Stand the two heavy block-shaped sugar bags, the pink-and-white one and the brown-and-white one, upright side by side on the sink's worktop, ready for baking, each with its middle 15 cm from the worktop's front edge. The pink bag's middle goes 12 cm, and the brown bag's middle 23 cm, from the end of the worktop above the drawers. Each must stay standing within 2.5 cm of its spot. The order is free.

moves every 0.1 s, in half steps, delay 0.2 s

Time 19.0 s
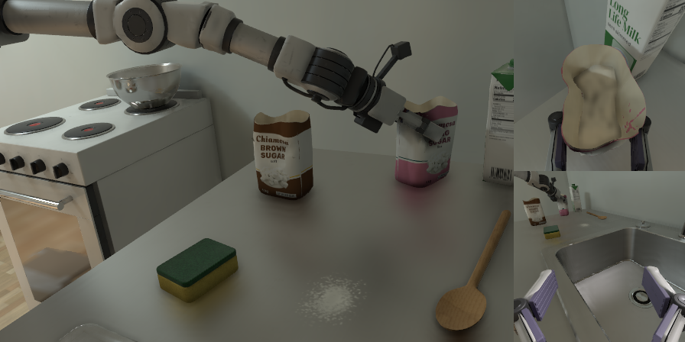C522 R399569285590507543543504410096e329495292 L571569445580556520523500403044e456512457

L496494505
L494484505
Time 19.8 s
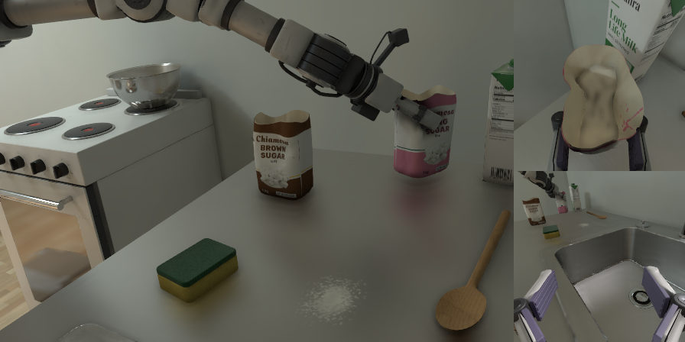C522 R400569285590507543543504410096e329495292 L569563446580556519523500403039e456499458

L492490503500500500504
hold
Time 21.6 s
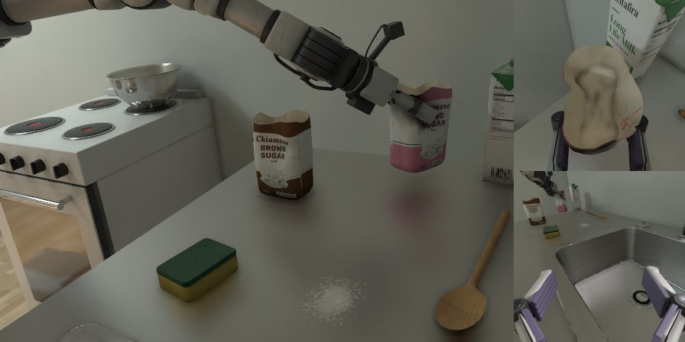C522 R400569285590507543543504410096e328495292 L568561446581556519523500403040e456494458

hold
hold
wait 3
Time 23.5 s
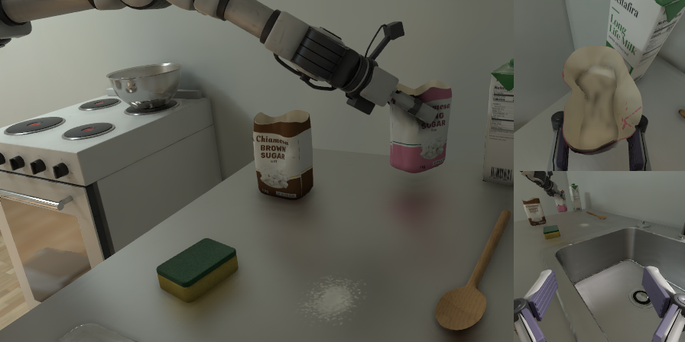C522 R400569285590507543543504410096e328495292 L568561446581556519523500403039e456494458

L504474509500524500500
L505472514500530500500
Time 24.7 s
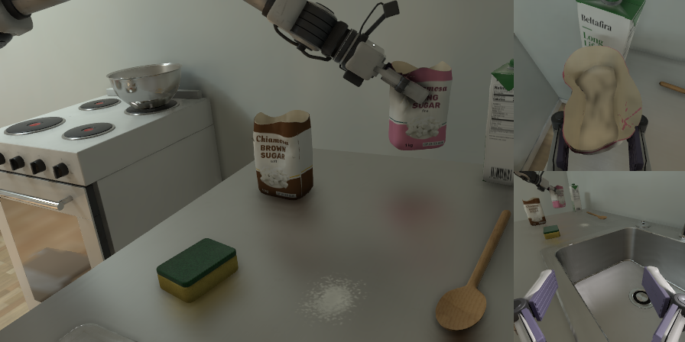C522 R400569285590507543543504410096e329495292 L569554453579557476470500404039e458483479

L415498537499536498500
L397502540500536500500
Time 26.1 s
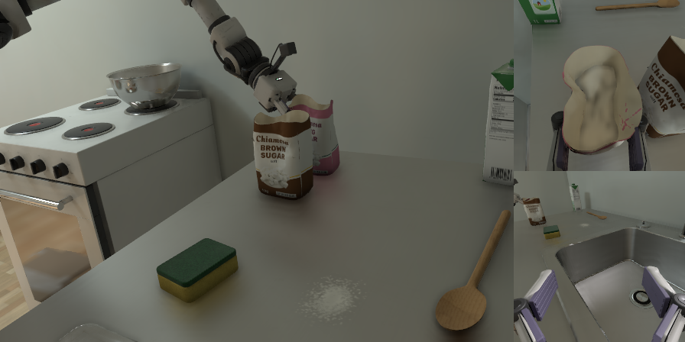C522 R399569285590507543543504410096e329495292 L522568469556556438426501433039e447478528

hold
L497504500501500502540
L497502500501500502540
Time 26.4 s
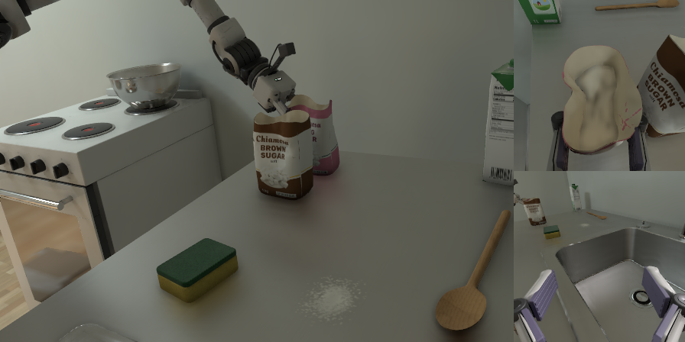C522 R399569285590507543543504410096e329495292 L522569469556556438426500433039e447478527

L497500500500500500540
L498494501500498500528
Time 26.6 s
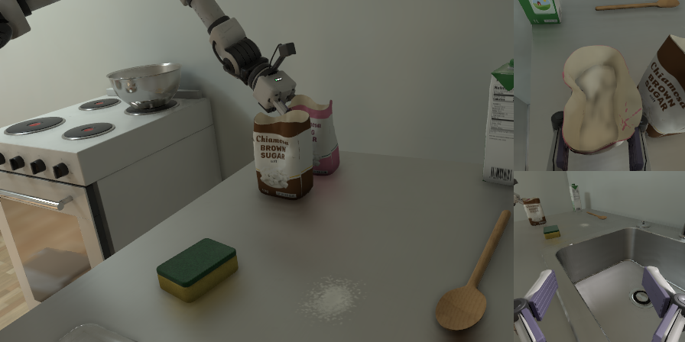C522 R399569285590507543543504410096e329496292 L522569469556556438426500433043e447478527

L494480505
L487460510
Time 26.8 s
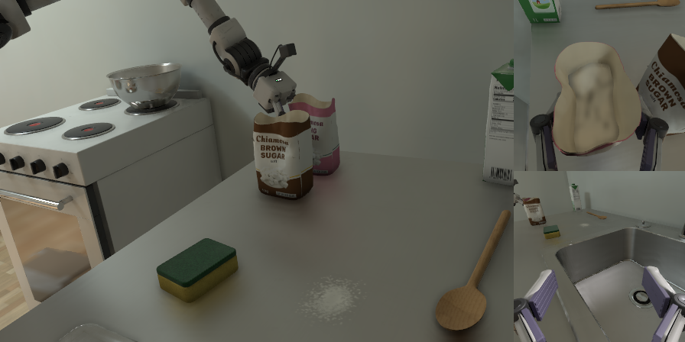C522 R399569285590507543543504410096e329496292 L523569469556556438426500433081e447478527

L482432513499498498500
L475412514500496497510
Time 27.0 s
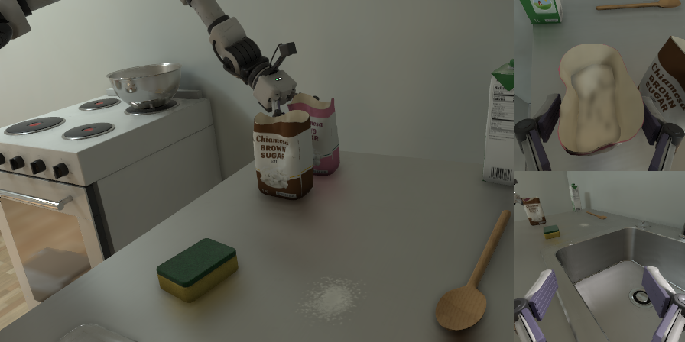C522 R399569285590507543543504410096e329495292 L522567470556556439426500433086e445477531

L458408507504496502500
L440414500508498507500
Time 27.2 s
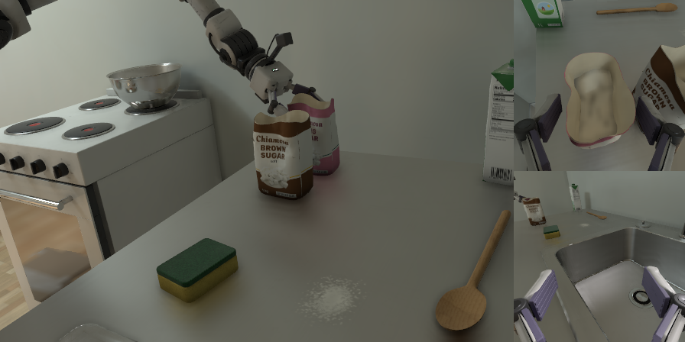C522 R399569285590507543543504410096e329495292 L521562471556556439427500432086e442477535

L442424499517498512500
L451432502523498518500
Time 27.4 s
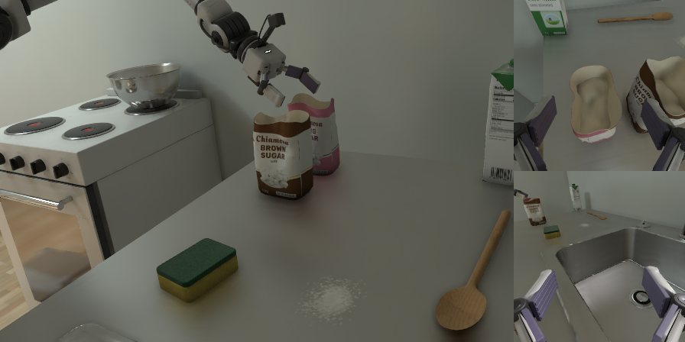C522 R399569285590507544543504410096e329496292 L516550472557557441428501431096e431480550

L467446503523498518500
L476462501518498514500
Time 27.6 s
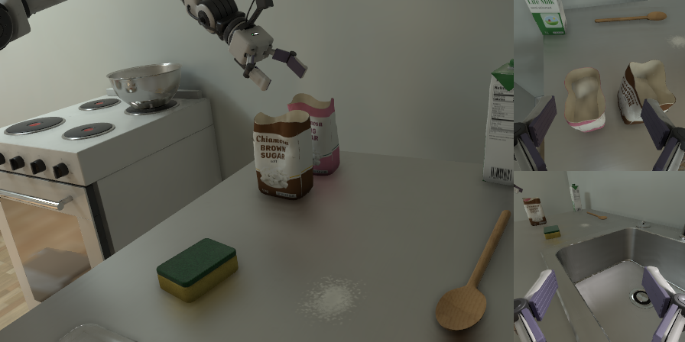C522 R399569285590507543543504410096e329496292 L511543472555564446428502430096e428479553

L483480500510500507500
hold
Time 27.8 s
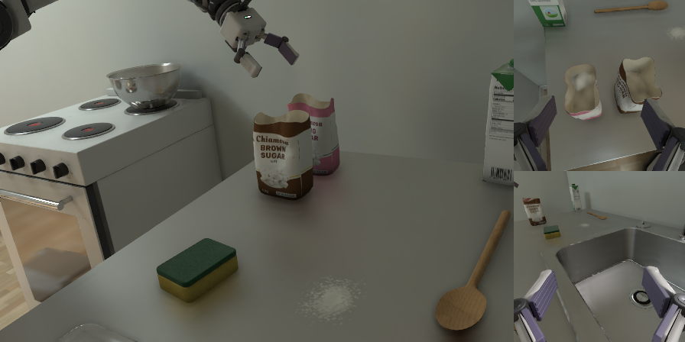C522 R399569285590507543543504410096e329496292 L508538472551571451429504430096e427473551

hold
hold
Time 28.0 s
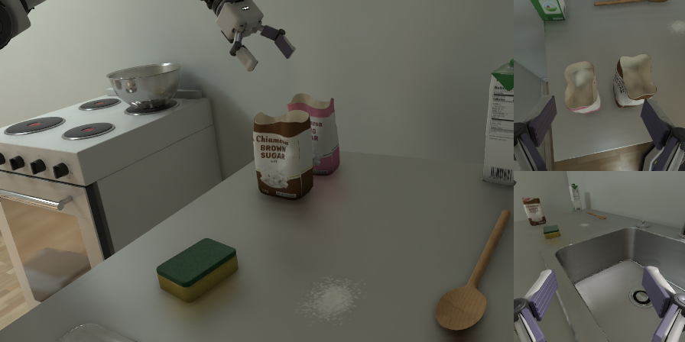C522 R399569285590507543543504410096e329496292 L507536472550573454429504430096e427472550

hold
hold
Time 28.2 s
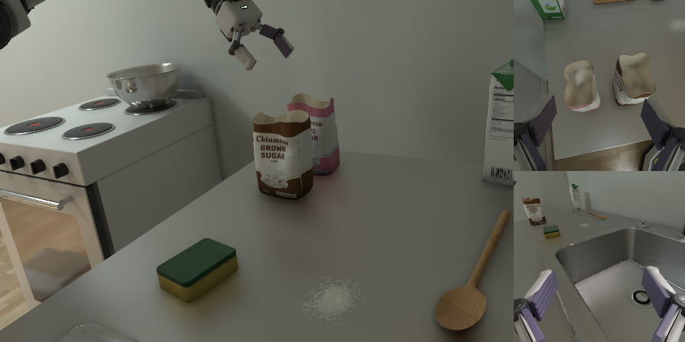C522 R399569285590507543543504410096e329496292 L507536472550573454429504430096e427472551

hold
L497496500
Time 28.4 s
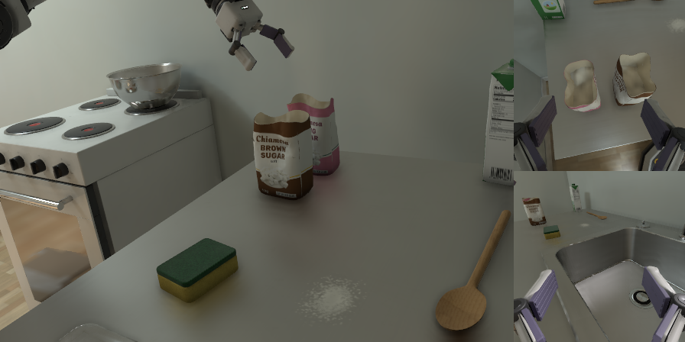C522 R399569285590507543543504410096e329496292 L507536472550573453429504430096e427472551

L496496498
hold
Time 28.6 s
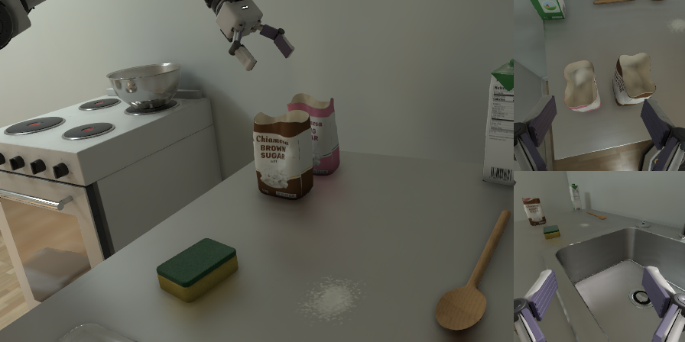C522 R399569285590507543543504410096e329496292 L507536472550573454429504430096e427472551

L496498501
hold
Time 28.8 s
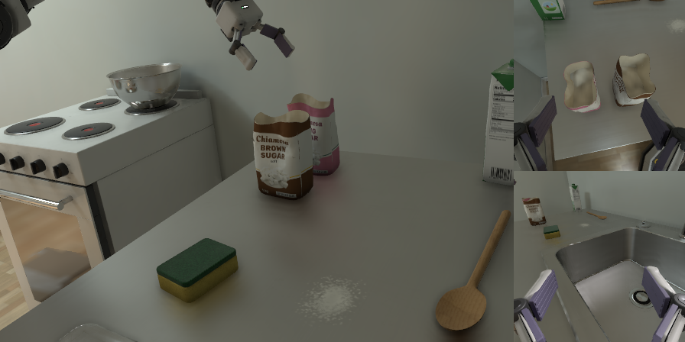C522 R399569285590507543543504410096e329496292 L507536471550573453429504430096e427471550

hold
hold
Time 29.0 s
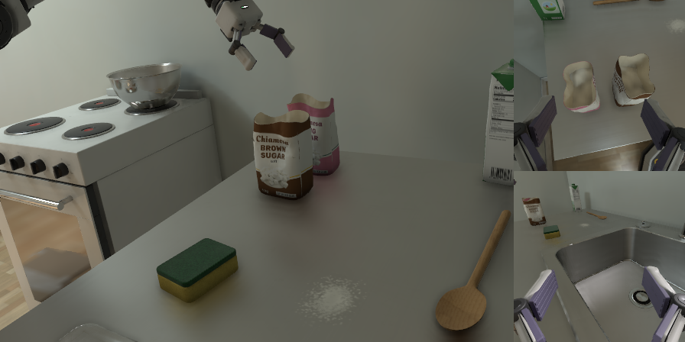C522 R399569285590507543543504410096e329496292 L507536471550573453429504430096e427471550

hold
hold
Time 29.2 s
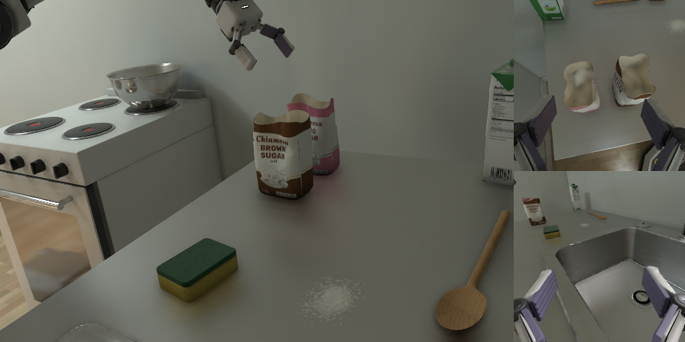C522 R399569285590507543543504410096e329496292 L507536471550573453429504430096e427471550

hold
hold
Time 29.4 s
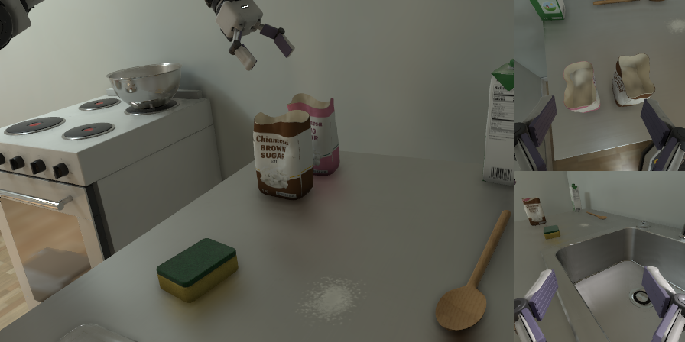C522 R399569285590507543543504410096e329496292 L507536471550573453429504430096e427471550

hold
hold
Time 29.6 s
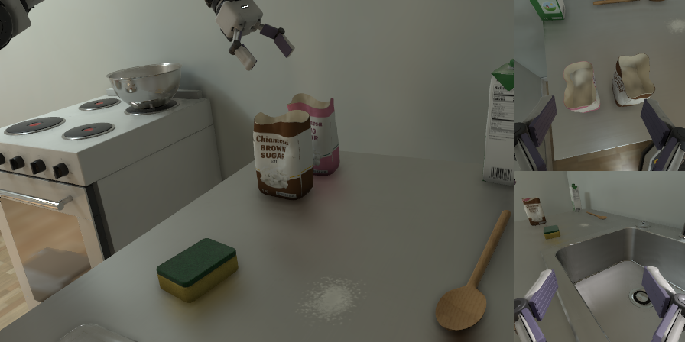C522 R399569285590507543543504410096e329496292 L507536471550573453429504430096e427471550

done
